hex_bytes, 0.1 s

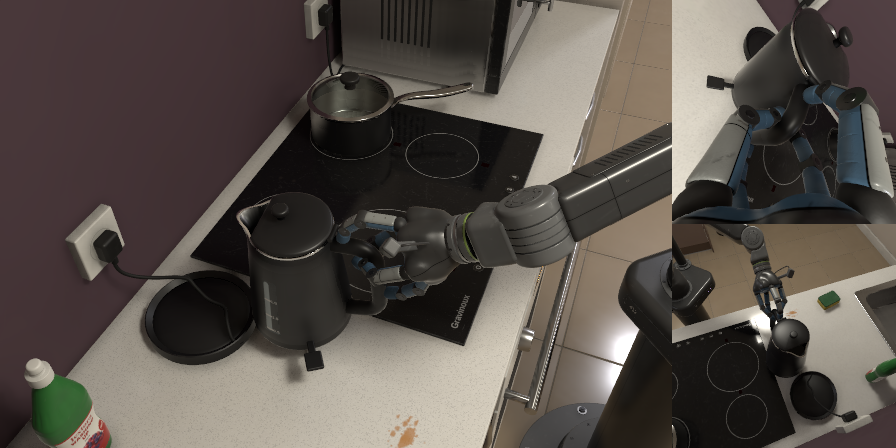R 10 673 632, -77 54 35, 36 -8 93, 0, tips 0 -7 145, 40 0 145, -1 6 146, -75 0 146. Camera 881, -3 69 72, 100 4 0

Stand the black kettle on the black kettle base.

8567BA8A47527F8866FFF800800800800800800800800800800800800
